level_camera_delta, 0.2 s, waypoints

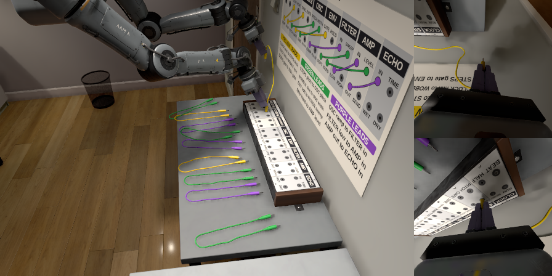R 190 640 994, 47 87 -15, 37 -4 93, 5. L 209 517 1208, 51 86 5, 5 -9 99, 5. Base. Camera 729, -3 63 78, 100 5 0

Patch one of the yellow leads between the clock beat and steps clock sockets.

R493517493500500502495 L499501500500500500495 B500500500
